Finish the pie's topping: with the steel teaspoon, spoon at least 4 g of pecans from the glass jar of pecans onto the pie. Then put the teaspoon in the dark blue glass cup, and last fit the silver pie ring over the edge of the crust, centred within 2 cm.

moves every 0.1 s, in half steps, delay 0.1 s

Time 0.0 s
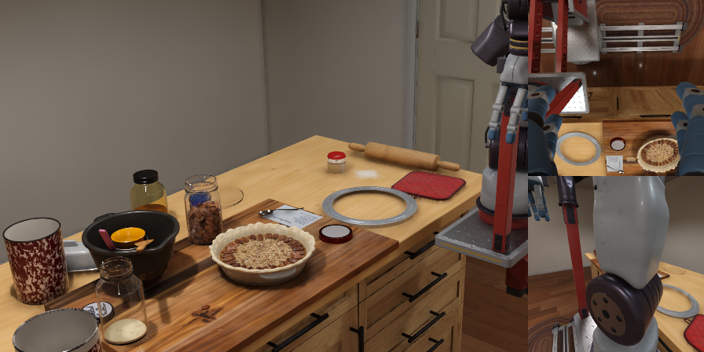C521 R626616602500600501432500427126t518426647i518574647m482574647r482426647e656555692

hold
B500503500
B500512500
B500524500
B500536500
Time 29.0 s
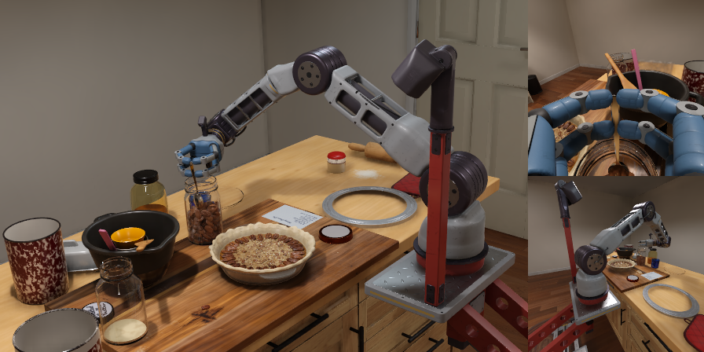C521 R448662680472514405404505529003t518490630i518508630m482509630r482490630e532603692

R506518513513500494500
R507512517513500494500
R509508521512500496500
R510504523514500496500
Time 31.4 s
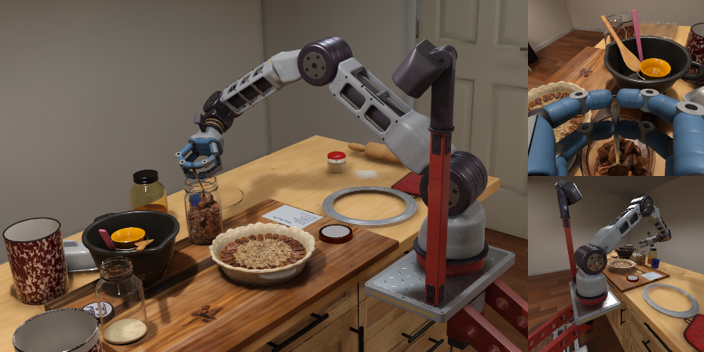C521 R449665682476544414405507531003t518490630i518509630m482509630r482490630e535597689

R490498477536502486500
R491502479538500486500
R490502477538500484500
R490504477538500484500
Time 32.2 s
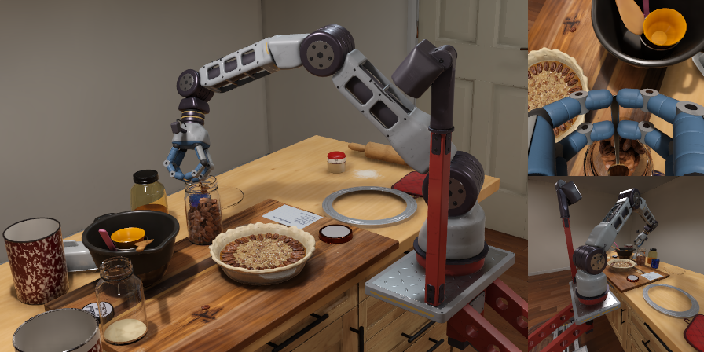C521 R446668674491586450407511536003t518490630i518509630m482509630r482490630e535587671

R493512479538500484500
R493512483538502484500
R494510485538502486500
R496510486540500483500
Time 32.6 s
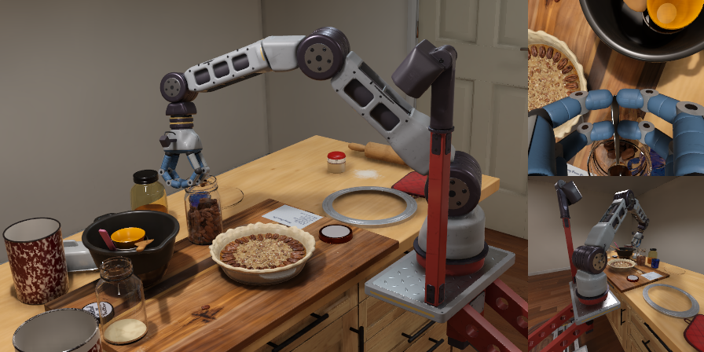C521 R444670671501597475409511539003t518490630i518509630m482509630r482490630e532586662

R493498483540500483500
R493486481536500486500
R496486488523500490500
R499494496
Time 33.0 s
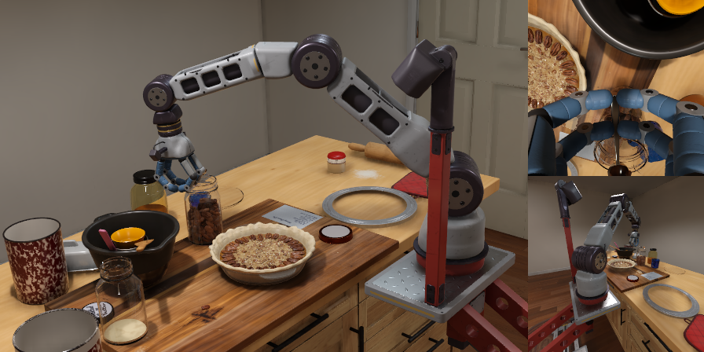C521 R443669668512599502410510542003t518490630i518509630m482509630r482490630e528589653

hold
hold
hold
hold
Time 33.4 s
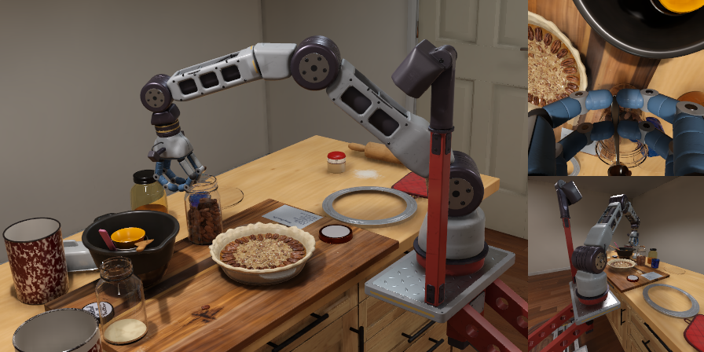C521 R443669668513599503410510542003t518490630i518509630m482509630r482490630e527589652

hold
hold
hold
hold
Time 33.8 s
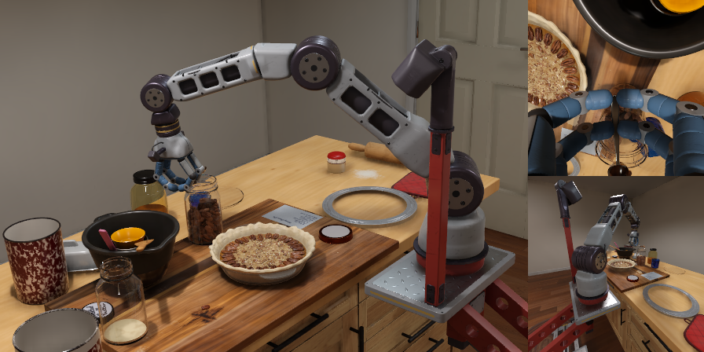C521 R443669668513599503410511542003t518490630i518509630m482509630r482490630e527589652

hold
hold
hold
hold
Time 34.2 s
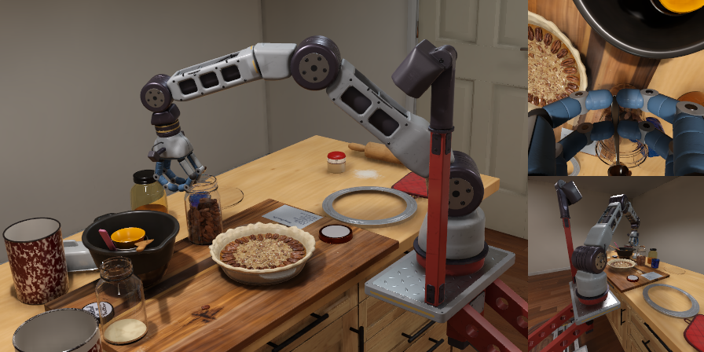C521 R443669668513599503410511542003t518490630i518509630m482509630r482490630e527589652

hold
hold
hold
hold
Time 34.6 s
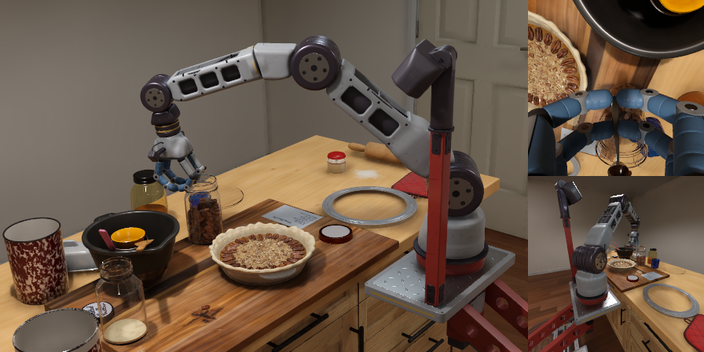C521 R443669668513599503410511542003t518490630i518509630m482509630r482490630e527589652

hold
hold
hold
hold
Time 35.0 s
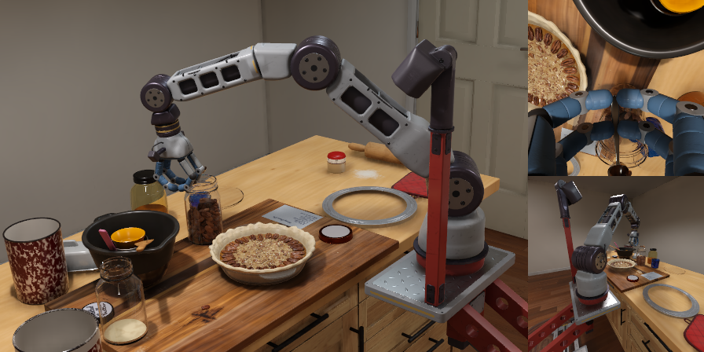C521 R443669668513599503410511542003t518490630i518509630m482509630r482490630e527589652

hold
hold
hold
hold
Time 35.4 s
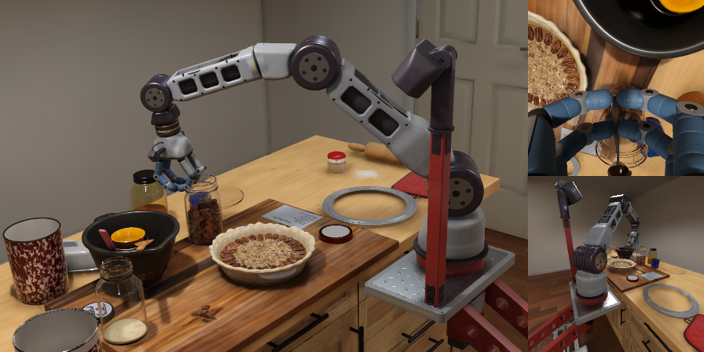C521 R443669668513599503410511542003t518490630i518509630m482509630r482490630e527589652

hold
hold
hold
hold
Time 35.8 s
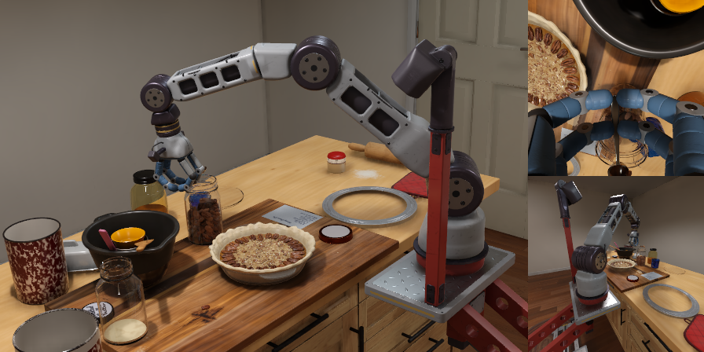C521 R443669668513599503410511542003t518490630i518509630m482509630r482490630e527589652

hold
hold
hold
hold
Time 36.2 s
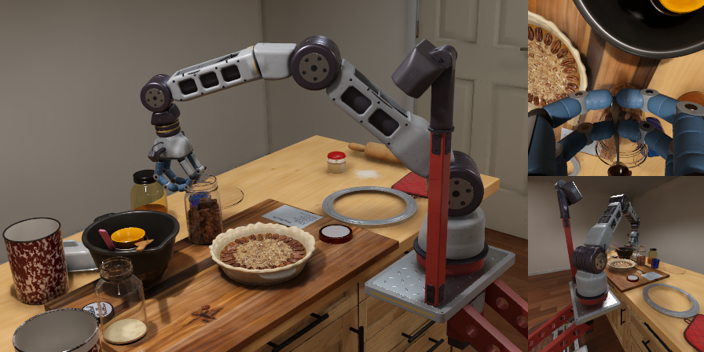C521 R443669668513599503410511542003t518490630i518509630m482509630r482490630e527589652

hold
hold
hold
hold
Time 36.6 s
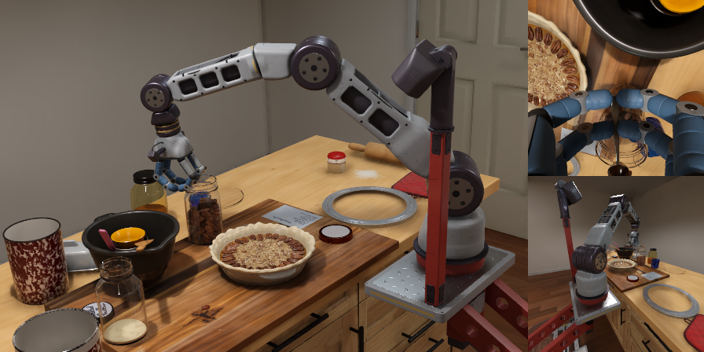C521 R443669668513599503410511542003t518490630i518509630m482509630r482490630e527589652

hold
Rt500501500i500495497
hold
hold
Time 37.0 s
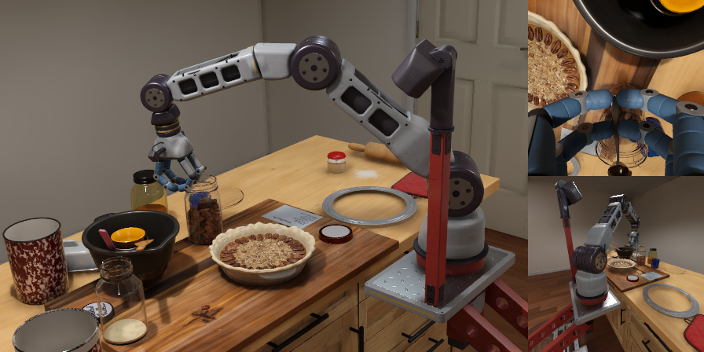C521 R443669668513599503410511542003t518490630i518509630m482509630r482490630e527589652

hold
hold
hold
hold
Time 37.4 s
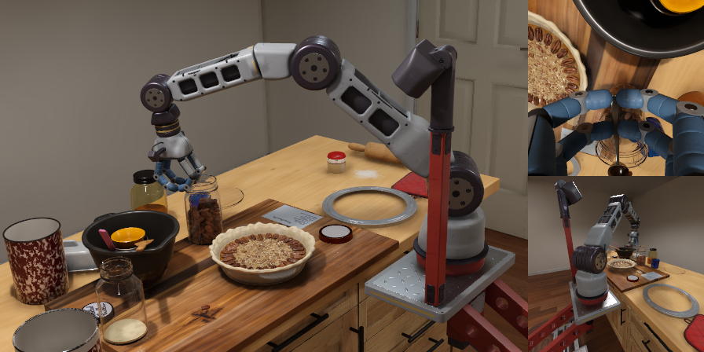C521 R443669668513599503410511542003t518489630i518508630m482509630r482490630e527589652

hold
hold
hold
hold
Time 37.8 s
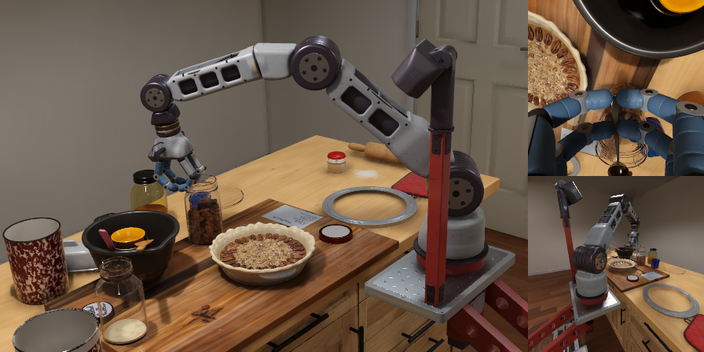C521 R443669668513599503410511542003t518489630i518508630m482509630r482490630e527589652

hold
hold
hold
hold
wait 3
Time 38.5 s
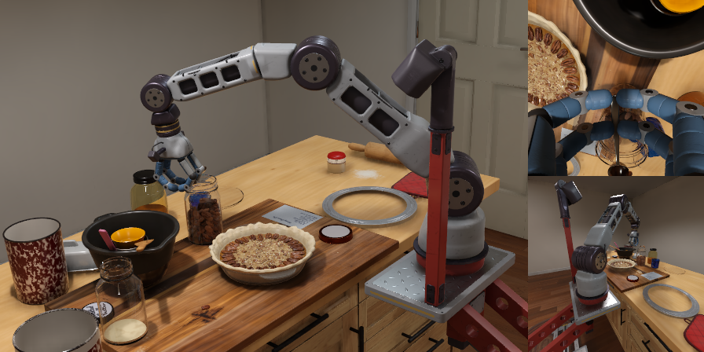C521 R443669668513599503410511542003t518489630i518508630m482509630r482490630e527589652

hold
hold
hold
hold
